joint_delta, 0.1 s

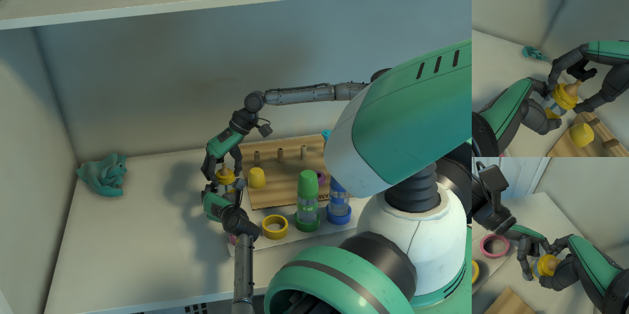R joints 98 47 -98 81 114 -51 -38, 584 -159 123, 1 0 -100, 46 89 0, 48, tips 15 14 125, 24 75 126, 7 77 126, -10 41 65, -21 39 59. L joints 35 3 -52 81 -23 -33 127, 589 -162 69, 40 -86 -33, -91 -42 1, 44, tips 16 -15 124, 25 -73 125, 7 -75 125, -10 -43 56, -22 -42 51. Torso joints 256. Base. Camera -126 545 883, 56 -60 -57, -76 -65 -6

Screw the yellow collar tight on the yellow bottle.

R544523443577369575764484t502522496i499489498m499489497r500500497l501500497 L499499500492497502501485t500456485i496525492m498522492r500500500l500500500 B500500500
